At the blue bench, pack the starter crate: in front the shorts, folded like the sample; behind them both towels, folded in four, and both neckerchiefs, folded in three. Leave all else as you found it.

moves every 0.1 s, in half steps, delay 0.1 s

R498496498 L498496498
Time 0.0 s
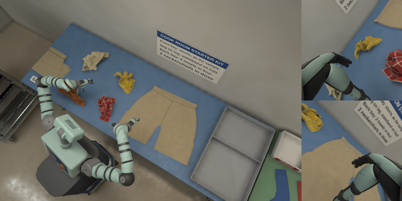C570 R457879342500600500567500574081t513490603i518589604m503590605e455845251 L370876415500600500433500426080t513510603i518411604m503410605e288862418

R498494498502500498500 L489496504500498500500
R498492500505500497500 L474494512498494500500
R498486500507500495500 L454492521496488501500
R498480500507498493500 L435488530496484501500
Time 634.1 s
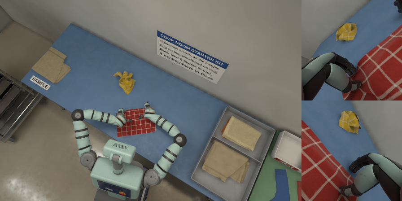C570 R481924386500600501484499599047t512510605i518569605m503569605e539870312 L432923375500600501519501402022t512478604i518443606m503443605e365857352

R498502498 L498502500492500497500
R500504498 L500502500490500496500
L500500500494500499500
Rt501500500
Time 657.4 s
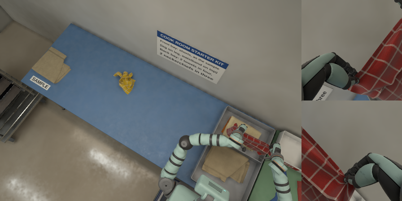C570 R679847298514597522547474584000t514533604i518541605m503539605e674843203 L635847326513597522437526427000t512469604i518460605m503459606e545842304

hold
hold
hold
hold
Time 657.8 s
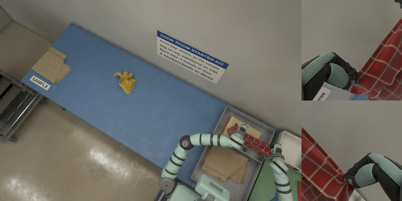C570 R679847299514597521547474584000t514533604i518541605m503539605e675843203 L635847327514597522437525427000t512469604i518460605m503459606e547842304

hold
hold
hold
hold
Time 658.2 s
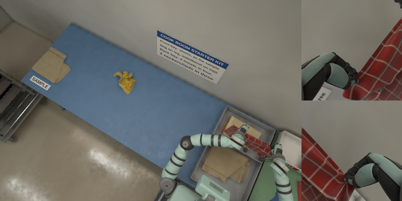C570 R680847298514597522547474584000t514533604i518541605m503539605e675843203 L636847326513597522437525427000t512469604i518460605m503459606e547842303

hold
hold
hold
hold
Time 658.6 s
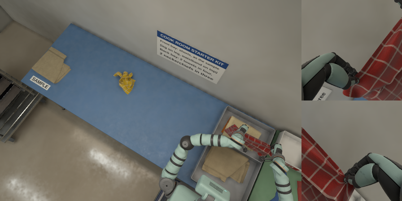C570 R680847298514597522547474584000t514533604i518541605m503539605e675843203 L636847326513597522437526427000t512469604i518460605m503459606e547842303

hold
hold
hold
hold
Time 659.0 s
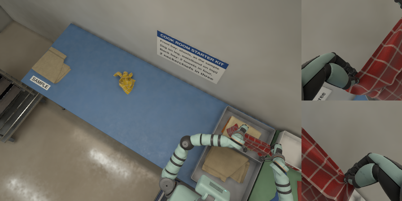C570 R680847298514597522547474584000t514533604i518541605m503539605e675843203 L636847326513597522437526427000t512469604i518460605m503459606e547842303

hold
hold
hold
hold
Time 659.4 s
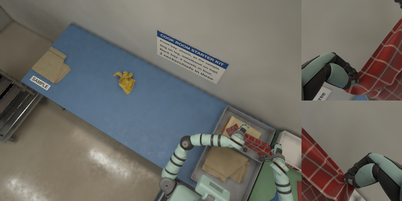C570 R680847298514597522547474584000t514533604i518541605m503539605e675843203 L636847326513597522437526427000t512469604i518460605m503459606e547842303

hold
hold
hold
R497500506 L495500505
R496504514 L494504511
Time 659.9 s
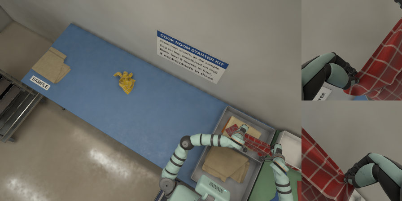C570 R680847298514597522547474584000t514533604i518541605m503539605e675843203 L636847326513597522437526427000t512469604i518460605m503459606e547842303

R494510523500498500500 L491510521498498500500
R493514529 L490514525
R495516530500498500500 L494516525500498500500
R498518526498498502500 L496516526500498500500
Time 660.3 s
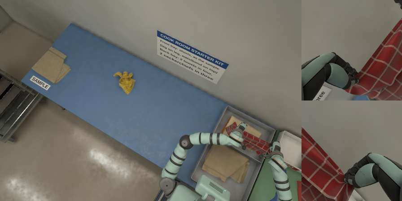C570 R679850304514597522546475585000t514533604i518541605m503539605e674844208 L635850331513597521438525426000t512469604i518460605m503459606e546845306

R502516525 L496516524498498502500
R503518523500498500500 L499518520
R505520521 L503520519500498500500
R507522519 L505522519
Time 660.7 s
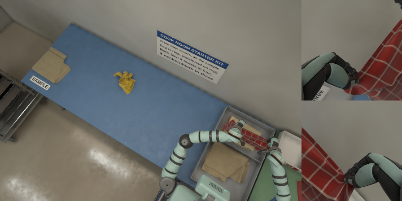C570 R680854309512597521545476586000t514533604i518541605m503539605e674846211 L635854336512597520438523425000t512469604i518460605m503459606e546847307

R509524518 L507522517
R510524516 L507522517
R510522516 L507524517
R510524516 L509524518
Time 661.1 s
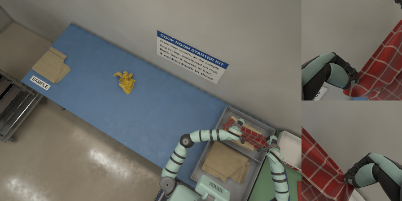C570 R682860314512597521545476586000t514533604i518541605m503539605e674849214 L637860340512597521439524424000t512469604i518460605m503459606e548850308

R509522518 L509524518
R511522518 L509522518
R511520520502500498500 L509520520502500498500
R511520520 L509520522
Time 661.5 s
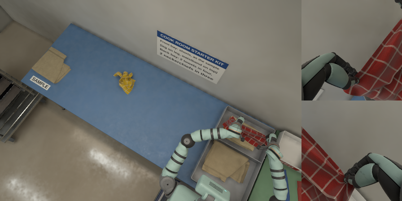C570 R685866318512597521545476586000t514533604i518541605m503539605e674852218 L640866345512597521439524424000t512469604i518460605m503459606e550854308

R511520520502500498500 L509520522502500498500
R511518520 L509518520
R511518522502500498500 L511518522502500498500
R511516522 L511518522503500496500
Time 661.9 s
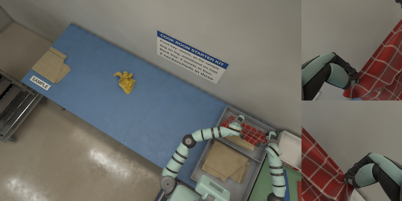C570 R688872324513597522545474586000t514533604i518541605m503539605e673856222 L643871350513597522439525424000t512469604i518460605m503459606e554858308

R509514518502500498500 L507514517
R506508511 L504506513502502498500
L499502504
R498496498 L496498499502500500500
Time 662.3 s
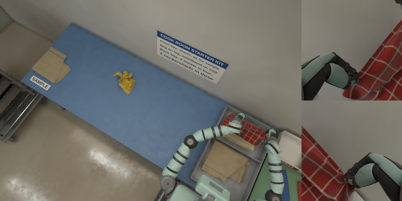C570 R690875328514596523544473585000t514533604i518541605m503539605e673858225 L646875354514596523439527425000t512469604i518460605m503459606e556860308

hold
hold
hold
hold
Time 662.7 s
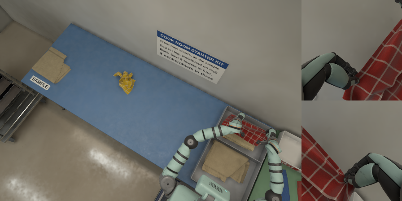C570 R690875328514596523544473585000t514533604i518541605m503539605e673858225 L646875354514596524439527425000t512469604i518460605m503459606e556860307

hold
hold
hold
hold
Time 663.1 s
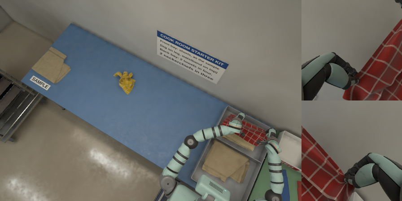C570 R691875328514596523544473585000t514533604i518541605m503539605e673858225 L646875354514596524439527425000t512469604i518460605m503459606e556860307

hold
hold
hold
R503502507502500498500 L501502506502500498500
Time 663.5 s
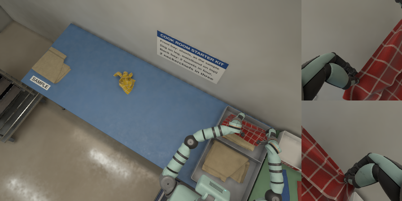C570 R691875328514596523544473585000t514533604i518541605m503539605e673858225 L646875354514596524439527425000t512469604i518460605m503459606e556860307

R509508518505500497500 L507508517505500497500
R514514526507500495500 L512514526505500497500
R516518529509500495500 L516518529507500495500
R516518525509502495500 L514520526509500493500
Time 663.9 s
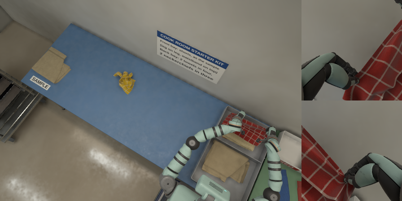C570 R693878333516595527543469584000t514533604i518541605m503539605e671860228 L648877359515595526440530426000t512469604i518460605m503459606e559862306

R513518522509502493500 L511518522511500494500
R507516517509500493500e492512515 L506516515509500495500
R504514511509500495500e496512510 L502516510509502495500
R503512507509500495500 L501514508509502493500i496524486
